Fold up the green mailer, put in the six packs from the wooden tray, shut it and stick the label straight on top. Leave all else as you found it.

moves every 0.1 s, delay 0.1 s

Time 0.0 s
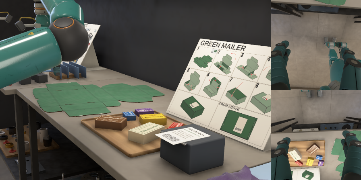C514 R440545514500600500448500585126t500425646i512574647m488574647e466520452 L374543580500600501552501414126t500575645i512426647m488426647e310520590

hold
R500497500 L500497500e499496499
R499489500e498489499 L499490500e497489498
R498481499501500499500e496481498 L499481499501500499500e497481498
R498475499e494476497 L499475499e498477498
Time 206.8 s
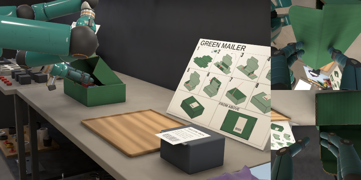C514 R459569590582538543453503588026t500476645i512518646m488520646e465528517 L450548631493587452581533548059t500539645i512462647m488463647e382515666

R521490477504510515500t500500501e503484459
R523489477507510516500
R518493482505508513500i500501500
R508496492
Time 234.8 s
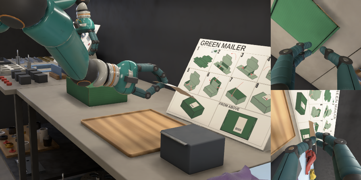C514 R520553507585522548519402511000t500494645i512506646m488506646e454500418 L452552654512598487409516538019t500519645i512482646m488482646e377507634

R478499546500500500500e523501540
R474500546e522504543
R472501546501500499500e520505547
R472501546e517506552
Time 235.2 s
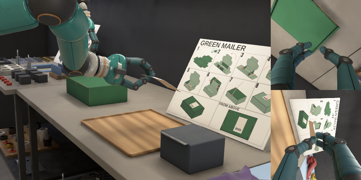C514 R513552525585524548520403512000t500494645i512506646m488506646e464500436 L452552654512598487409516538019t500519645i512482646m488482646e377508634

R472500546e514506553
R472502546500500499500e511509555
R473500547e506509555
R472499547501500499500e501508555
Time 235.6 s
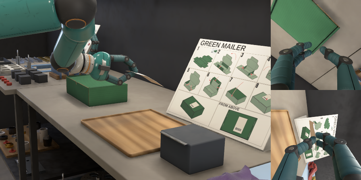C514 R500553545585523548520403511000t500494645i512506646m488506646e471503459 L452552654512598487409516538019t500519645i512482646m488482646e377508635

R472502546e497509555
R472502546500500499500e494510554
R472500546e490510552
R472501546501500499500e486510550
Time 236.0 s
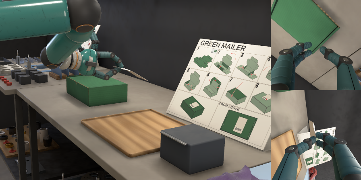C514 R488553566585521548518402510000t500494645i512506646m488506646e470507483 L452552654512598487409516538019t500519645i512482646m488482646e377508634

R472500547e482509549
R471501546e479510546
R471501546500499499500e476510544
R472500546e473510542
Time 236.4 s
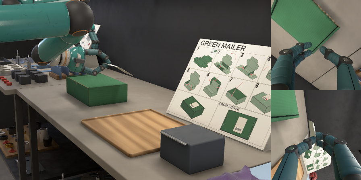C514 R474554589586519548517402510000t500494645i512506646m488506646e462511505 L452552654512598487409516538019t500519645i512482646m488482646e377508634

R472502545501500499500e471511540
R474502543e469510536
R476502540e469510531
R481503533501499499500e473509524
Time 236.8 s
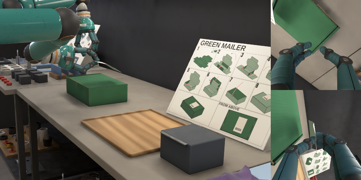C514 R462555609586518548515402509000t500494645i512506646m488506646e450516523 L452552654512598487409516538019t500519645i512482646m488482646e377508634

R486507526e477510519
R490508522
R492507519500499499500
R495505511
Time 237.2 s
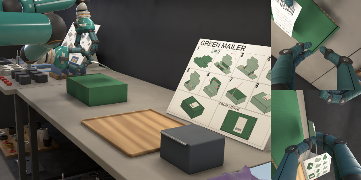C514 R456557622586517548514401508000t500494645i512506646m488506646e439520532 L452552654512598487409516538019t500519645i512482646m488482646e377507634

hold
hold
R501500500
hold
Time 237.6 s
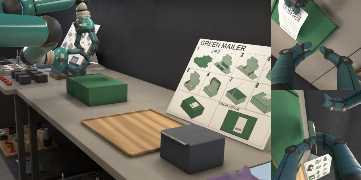C514 R454558625586516549514401508000t500494645i512506646m488506646e436522534 L452552654512598487409516538019t500519645i512482646m488482646e377507634

R499502500 L502501498
R497509498499500502500 L511506485501500501500
R495517497498500504500 L521512472
R495519496497500507500 L526515466502500501500
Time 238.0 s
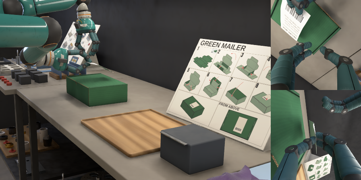C514 R454559625586516549514401508000t500494645i512506646m488506646e436523534 L453552653512598487409516538019t500519645i512482646m488482646e379508633

R495517496495500509500 L525515468502499501500
R496514497491501514500e504497498 L520518474504499502500
R497511498489501519500e506493497 L515521481505500503500
R499506500490500519500e507493496 L510523487506500503500
